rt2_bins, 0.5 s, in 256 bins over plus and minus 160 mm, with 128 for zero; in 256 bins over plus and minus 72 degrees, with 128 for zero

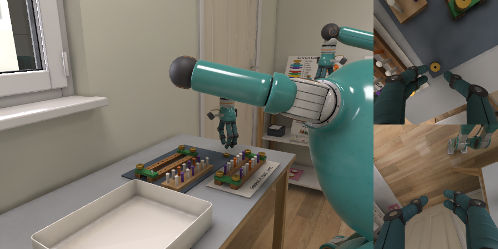R 347 -348 245, 0 0 -100, 0 100 0, 30, tips 0 -24 145, 12 23 147, -12 23 147. L 454 150 66, 0 0 -100, 96 -27 0, 30, tips 0 24 146, 12 -23 147, -12 -23 146. Base. Camera -333 922 445, 78 -57 -27, -60 -80 -2

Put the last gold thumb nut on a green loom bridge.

0 128 128 128 128 128 128 195 128 128 128 128 128 128 128 128 128 128 127 96 128 128 128 194 128 128 128 128 128 128 128 128 128 128 128 128
